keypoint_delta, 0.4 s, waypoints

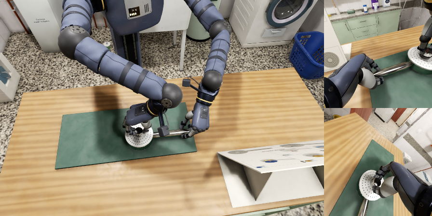R -72 673 339, 0 100 0, -100 0 -1, 22, tips 15 28 124, 24 64 125, 6 66 124, -10 43 56, -22 42 51. L 94 720 363, -49 87 -7, -15 0 99, 11, tips 15 -29 124, 15 -66 125, 6 -45 63, -10 -43 56, -22 -41 51. Camera 747, 2 84 55, 100 -2 0

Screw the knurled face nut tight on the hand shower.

R500499500501501514496501487t500497500i500503500m500503500r500500500l500500500 L500500500503500489500500512t500486496i502515495m500502501r500500500l501501501
